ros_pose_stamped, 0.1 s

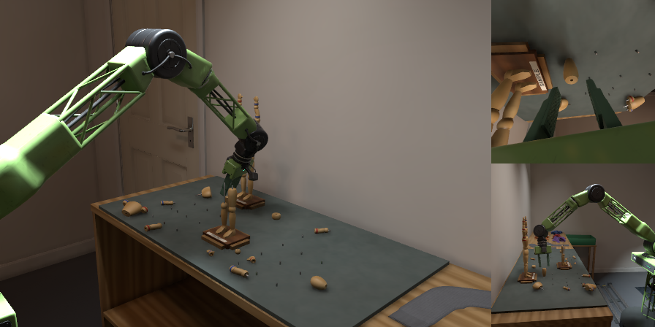R 981 175 925, -11 39 -91, -97 -26 0, 46. Base. Camera -25 -1042 1487, 64 71 -28, 75 -67 1
pose: {position: {x: 0.9811, y: 0.1749, z: 0.9248}, orientation: {x: -0.775, y: 0.596, z: 0.166, w: 0.127}}
gripper: {position: 0.0457}
base: {forward: 0.0000, left: 0.0000, turn_left: 0.000}

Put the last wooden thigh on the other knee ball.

pose: {position: {x: 0.9811, y: 0.1749, z: 0.9028}, orientation: {x: -0.775, y: 0.596, z: 0.166, w: 0.126}}
gripper: {position: 0.0347}
